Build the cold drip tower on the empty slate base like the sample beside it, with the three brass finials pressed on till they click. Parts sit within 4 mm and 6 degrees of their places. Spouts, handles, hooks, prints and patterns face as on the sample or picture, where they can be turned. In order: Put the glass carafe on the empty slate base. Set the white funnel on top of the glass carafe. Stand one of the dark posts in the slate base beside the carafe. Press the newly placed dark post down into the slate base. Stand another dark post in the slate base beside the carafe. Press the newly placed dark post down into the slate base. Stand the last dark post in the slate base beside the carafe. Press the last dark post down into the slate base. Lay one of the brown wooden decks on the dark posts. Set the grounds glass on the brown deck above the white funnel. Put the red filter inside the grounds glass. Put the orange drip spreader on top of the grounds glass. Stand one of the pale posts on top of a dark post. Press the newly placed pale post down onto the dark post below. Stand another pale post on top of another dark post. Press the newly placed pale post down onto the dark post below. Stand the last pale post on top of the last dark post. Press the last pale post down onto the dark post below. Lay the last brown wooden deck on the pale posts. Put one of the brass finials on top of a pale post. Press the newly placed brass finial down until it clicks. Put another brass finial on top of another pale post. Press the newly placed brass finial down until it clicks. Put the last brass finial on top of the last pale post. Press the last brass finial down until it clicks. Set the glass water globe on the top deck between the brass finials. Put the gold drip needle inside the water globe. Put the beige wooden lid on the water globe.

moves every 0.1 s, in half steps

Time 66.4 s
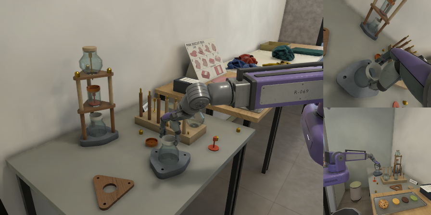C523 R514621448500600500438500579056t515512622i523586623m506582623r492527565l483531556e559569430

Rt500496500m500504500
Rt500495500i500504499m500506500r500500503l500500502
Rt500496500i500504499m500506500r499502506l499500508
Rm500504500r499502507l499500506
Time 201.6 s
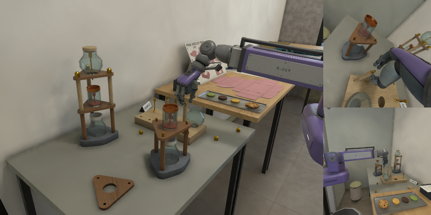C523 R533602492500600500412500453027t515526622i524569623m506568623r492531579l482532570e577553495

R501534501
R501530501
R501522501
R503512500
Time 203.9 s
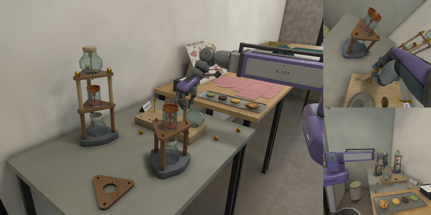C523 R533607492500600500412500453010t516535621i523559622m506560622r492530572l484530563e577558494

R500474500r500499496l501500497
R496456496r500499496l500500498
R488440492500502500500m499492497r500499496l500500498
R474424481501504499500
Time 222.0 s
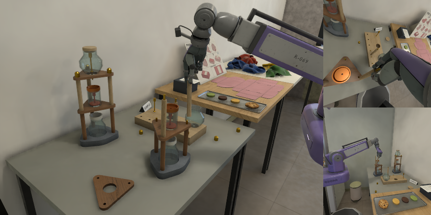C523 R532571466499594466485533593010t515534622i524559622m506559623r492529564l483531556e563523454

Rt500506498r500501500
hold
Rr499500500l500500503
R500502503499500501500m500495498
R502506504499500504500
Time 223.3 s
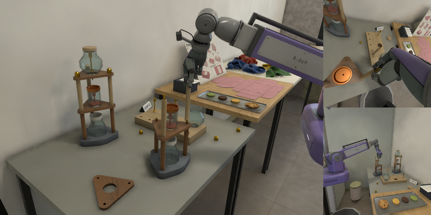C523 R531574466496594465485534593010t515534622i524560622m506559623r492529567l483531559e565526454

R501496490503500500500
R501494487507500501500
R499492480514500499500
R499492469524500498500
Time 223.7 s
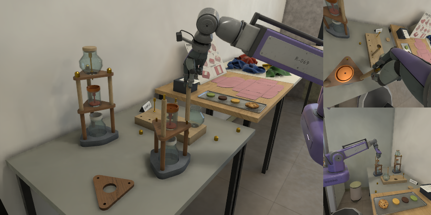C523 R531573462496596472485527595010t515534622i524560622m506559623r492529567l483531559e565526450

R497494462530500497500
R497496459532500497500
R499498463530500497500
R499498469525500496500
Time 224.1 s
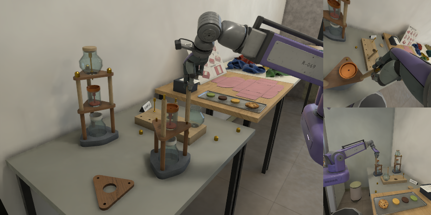C523 R530573455498600493485507599010t515534622i524560622m506559623r492529567l483531559e563528435

R499502480518500498500
R500504492
R501504501
R502504507
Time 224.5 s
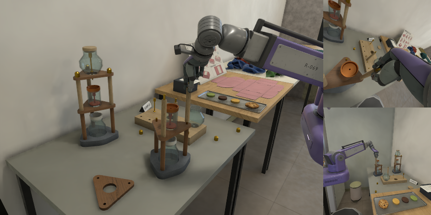C523 R530573454499600499485500599010t515534622i524559622m506559623r492529567l483531559e562530429

R502504507t500508497r500500498l501500501
Rl501500500
Rt500509497i499497499r500500497
Rm500494498l501500499
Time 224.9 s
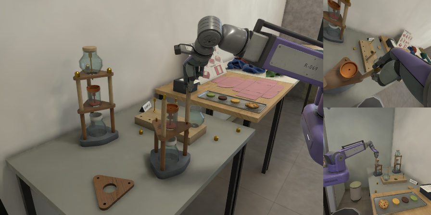C523 R530573454499600499485500599010t515535622i524560622m506559623r492529566l483531558e562530430

Rt500510497i499496499r500500497
Rt500515495i499494499m500492497
Rt501518493i499492498m500490496
R502502504t501517493
R505502507t500514494i499494498m500492496r499500498
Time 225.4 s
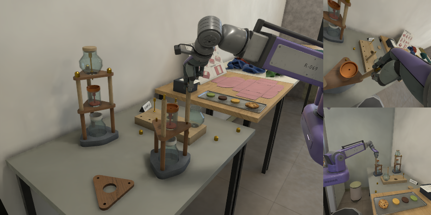C523 R530573454499600499485500599008t516535622i524559622m506558623r492529565l483531557e562530430

R507500507t500510497i499497499m500495498r500500498l501500500
R506500505t500503499i499499500m500498499r500500499l501500500
Rt500499500i499500500m499500500r500500501l500500501
Ri500500501r500500501l500500501
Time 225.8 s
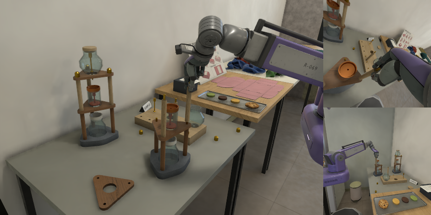C523 R531573455499600499485501599012t516533622i523560622m506559623r492529565l483531557e563530431

Rm500501500
Rt500499500i500501500r500500499
Rt500497500i500503501m501504500
Rt500494500i500509501m500508500r500500503l500500502
Ri500506500m500507500r499500503l500499506
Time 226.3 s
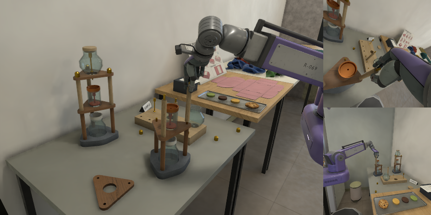C523 R531574455499600499485501599022t515529622i524566623m506566623r493529567l483531559e563531431

Rt500498500i500503500m500503500r499502509l500501508
Rl500501505
Rr499502506
Ri500499500l500500502
Rr500500502l499501506
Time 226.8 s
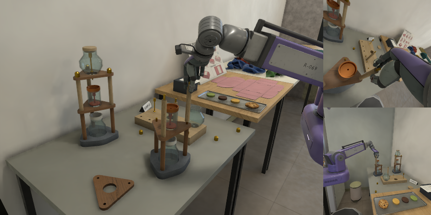C523 R531574455499600499485501599024t515528622i524567623m506567623r491531576l483531565e563531431

hold
Rr500500501l500501502
Rl500501501
hold
R502500504
hold
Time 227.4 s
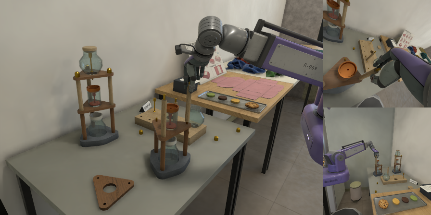C523 R531574455499600499485501599024t515528622i524566623m506567623r491531578l482533570e563531431

hold
hold
R501486501t500497500i500504500m500504500
R501472501t500493500i500507500m500507500
R503456500t500491500i500510500m500509500
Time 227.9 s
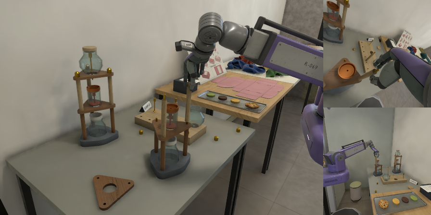C523 R530570455499600499485501599034t515523622i524572623m506572623r491531578l482533570e563529431

R506448497i500507500
R509458487
R515476475501500499500
R517492470
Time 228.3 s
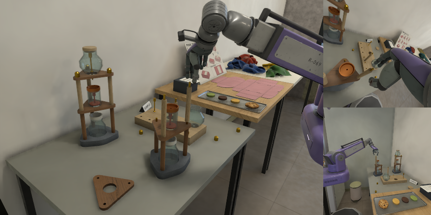C523 R532563451499600500485500599043t515519622i524577623m506577623r491531578l482533570e564522428

R516498474
R509502487
hold
R501506501
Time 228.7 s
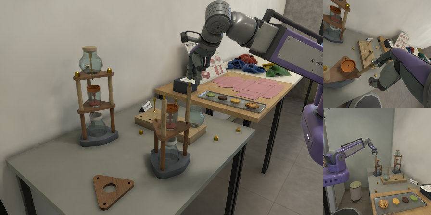C523 R534564449500600500485500599043t515519622i524577623m506577623r491531578l482533570e565523425

R501514501
R501520501
R501520501
R501524499
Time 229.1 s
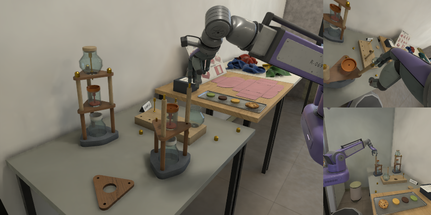C523 R534567448499600500485500599043t515519622i524577623m506577623r491531578l482533570e565525425

R501528499
R501528501
R501524501
hold
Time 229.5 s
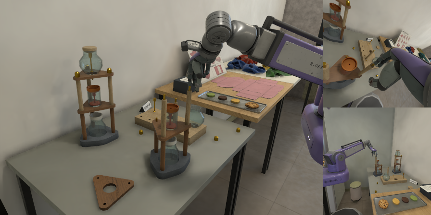C523 R534569448498600502485498599043t515519622i524576623m506577623r491531578l482533570e566528425

R500522500
Ri500501500
hold
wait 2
R500516503i500502500
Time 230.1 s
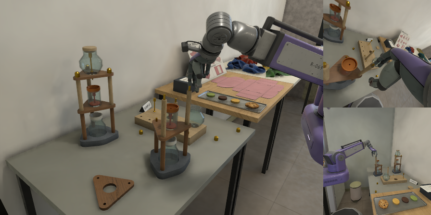C523 R534569448498600502485497599043t515518622i524576623m506577623r491531578l482533570e566528424

R500512503
R499508504i500502501
R500504506
R502500504
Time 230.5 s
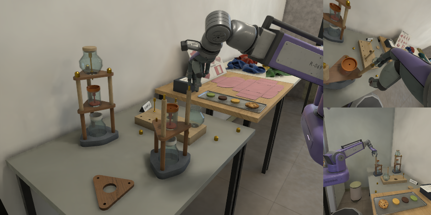C523 R534569449499600501485499599044t515518622i524577623m506577623r491531578l482533570e566528425

R501498501
R501494501
R500492503
R502492504
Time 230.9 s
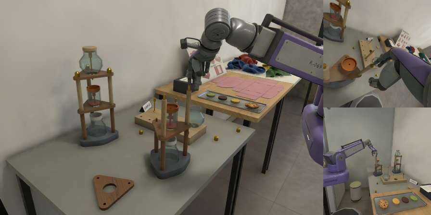C523 R534568449499600500485500599044t515518622i524578623m506577623r491531578l482533570e565526425

Ri500499499
hold
R501500501
hold
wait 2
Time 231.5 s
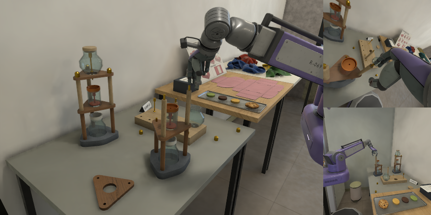C523 R534568449500600500485500599044t515518622i524577623m506577623r491531578l482533570e565526426

R501488501
R503478506t500501500i500499500m500498500
R502472521t500504500i500495500m500495500
R503476541t500504500m500495500
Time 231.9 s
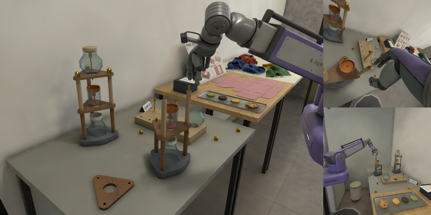C523 R534564451500600500485500599039t515520622i524574623m506573623r491531578l482533570e565523427

R503486568t500504500m500495500
R502500589t500504500i500497500m500496500
R501514605
R501524608t500503500
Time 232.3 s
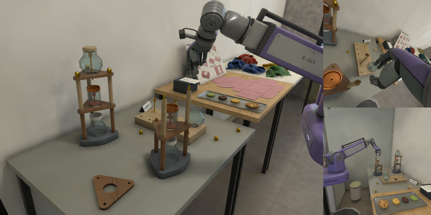C523 R534565469500600499485501599030t516525622i524571623m506569623r491531578l482533570e565523440

R500532609i500498500
R497536606503498500500t500505499i500499500m500497499r500500499l501500500
R493538605t499500500i500502500m500500499l501500501
R493540602501500501500t499500500i500499500m500501500
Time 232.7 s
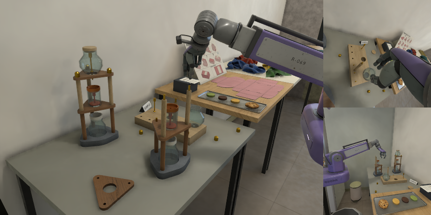C523 R533572490500600500484501599027t515527622i524571623m506568622r491531578l482532570e565528456

R492536594t500504499i500499500m500498500l501500500
R493528578501502501500t501511497i499495500m500494499r500499496l501499497
R495518558t500499500i500502500m500501500r500500499l500500501
R497512538t500496501i500502500m500503500r500500501
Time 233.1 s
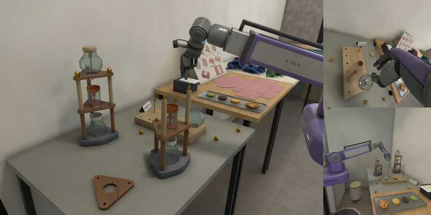C523 R532577504500600499485501599022t515531620i523569623m506566622r491531577l482532569e563533469

R499506518t499493502i501501500m500504501
Rt500497501
hold
R501498501
hold
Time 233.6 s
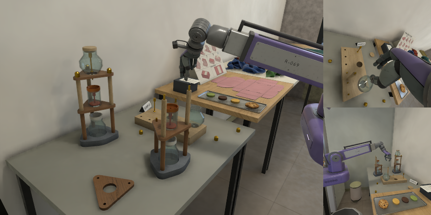C523 R532578506500600500485500599027t515527622i524569623m506569623r491531579l482532570e563534471

B500504500
B500517500
B500533500
B500544500
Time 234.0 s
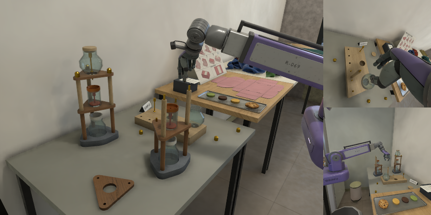C523 R528578497500600500485500599027t515527622i524569623m506569623r491531579l482532571e560534465

B499546499
B499539499
B500526500
hold
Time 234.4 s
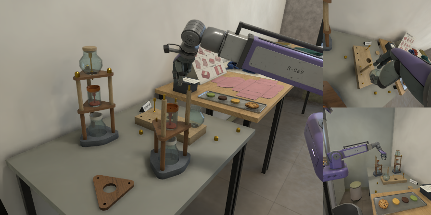C523 R523578483500600500485500599027t515527622i524569623m506569623r491531579l482532571e555534450

hold
hold
hold
hold
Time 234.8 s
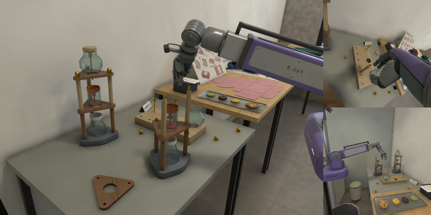C523 R523578484500600500485500599027t515527622i524569623m506569623r491531579l482532571e554534450

hold
hold
R502504513
R500512524
R500522541
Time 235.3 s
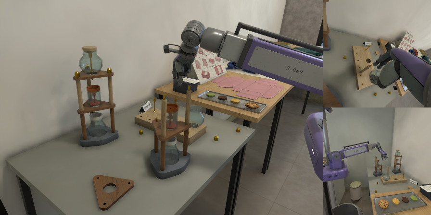C523 R523579486500600500485500599027t515527622i524569623m506569623r491531579l482532571e554535452

R499530551
R500536559
R499540557
R499546551
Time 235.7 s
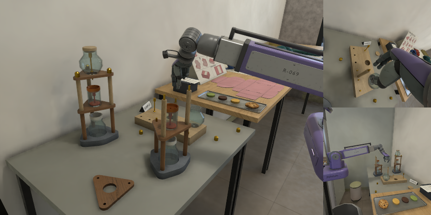C523 R523586497500600500485500599027t515527622i524569623m506569623r491531579l482532571e553540460

R500550544501500499500
R501544528
R502534513
R503518503
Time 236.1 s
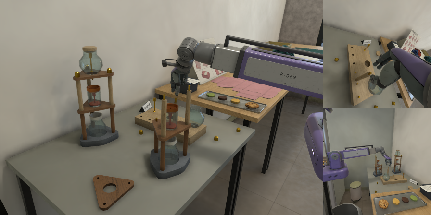C523 R523595503501600500485500599027t515527622i524569623m506569623r491531579l482532571e553548465

R503506500
hold
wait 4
R501498499
hold
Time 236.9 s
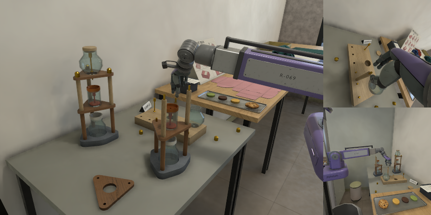C523 R523596503501600500485500599027t515527622i524569623m506569623r491531579l482532571e553549465

hold
hold
R501506501
R501516501499500501500
R501526501
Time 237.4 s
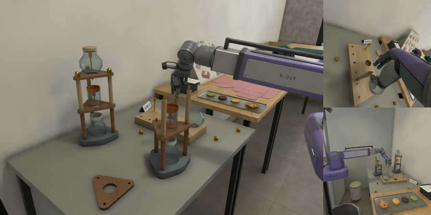C523 R523597503500600500485500599027t515527622i524569623m506569623r491531579l482532571e553550465

R500532500
R500536500
R500534500
R503530500
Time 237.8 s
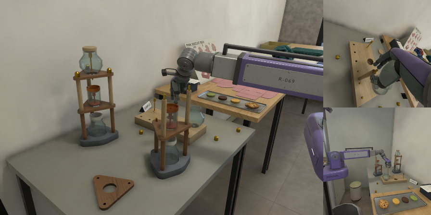C523 R522604503500600500485500599027t515527622i524569623m506569623r491531579l482532571e553555465

R503522500
R503512500
hold
hold
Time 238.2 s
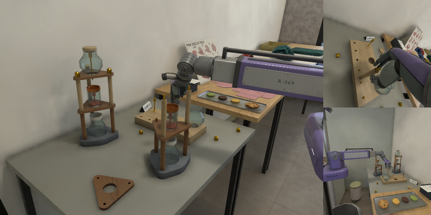C523 R522608503500600500485500599027t515527622i524569623m506569623r491531579l482532571e553558465

R501498501
hold
Rt500504500i500499500m500496500
Rt500505500i500495500m500495500
Rt500505500i500492500m500495500
Rt500504500i500492500m500495500
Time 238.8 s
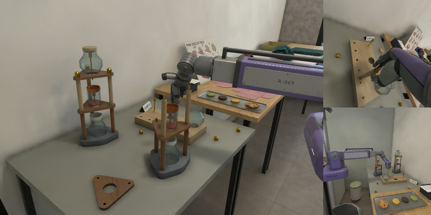C523 R522608503500600500485500599017t515532622i524563623m506564623r491531579l482532571e553558465

Rt500504500i500497500m500495500
Rt500504500i500497500
Rt500505499i499498500m500497499r500500499
Rt501510496i499496499m500495497r500499496l501499497
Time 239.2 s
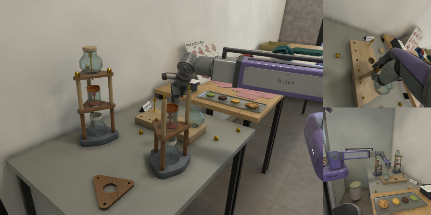C523 R522608503500600500485500599011t515534622i524560622m506561623r491531578l482532570e553558465

Rt501511495i499496499m500494497l502499496
Rt500509496r500499496
Rt500510496i499494498m499492497r500499496l502500496
Rt500511496i499493498r500499496l501499496
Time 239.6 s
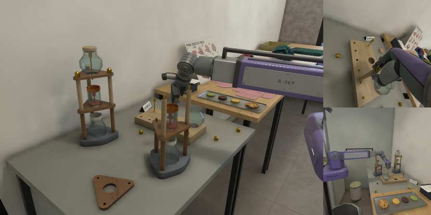C523 R522608503500600500485500599009t515535621i524559622m506560623r492530574l483531565e553558465

R501492501t501512496r500499496l501499496
R501480501i499495499r500499496l501499496
R500464497r500499496l501500497
R498450493r500499496l501500498
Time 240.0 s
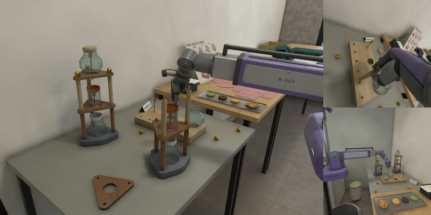C523 R522603503500600500485500599009t516535621i524558622m506560623r492529569l484530560e553555465

R491438483497500500500t500511497r500499496l500501498
R482430472496500499500t500509497i499496499m500494498r500500496
R472422460491500498500t500509497i499497499r500500496l500501499
R463416449486500498500m500495498l500500499
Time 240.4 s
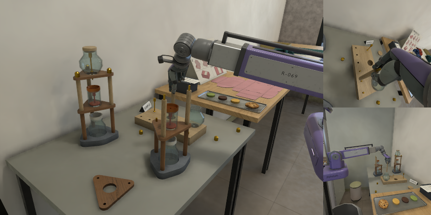C523 R518589496501600496485504599009t515535622i524558622m506560623r492528566l483531557e549544462

R455414440481500496500t500509497r500500497
R452416437480500495500
R449424431476498494500t500508497i500498499
R448434430473498494500r500501498
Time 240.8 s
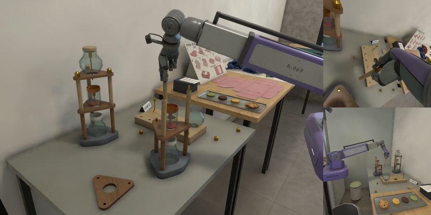C523 R508573482504598481485519597010t515535622i524559622m506560623r492528565l483531556e538527458

R451452433473498494500
R458476442474500495500t501512496i499495499m500492497l501500502
R472498460481500496500t501517493i498492498m500490495
R486514479489500498500t501518493m500489495l501500501
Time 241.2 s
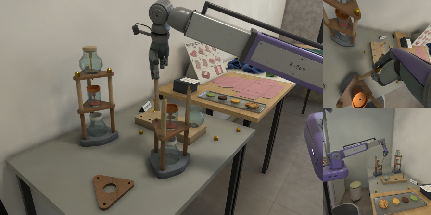C523 R500569472507594467486533593009t515536621i524558622m506560623r492529564l483531557e528519456

R495516493t501514494i499494498m500491496
Rt500511496i499496499m499493497
Rm499493497
hold
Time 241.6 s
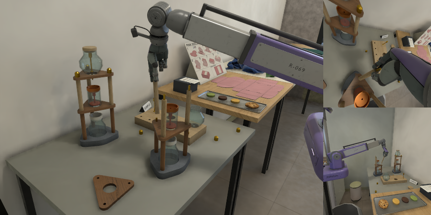C523 R500571471508594466486535593009t515535621i524559622m506560623r492529564l483531557e527521456

hold
Rt500509497
Rt500508497i499496499m500494498
Ri500497499
Rt500507497m500495498
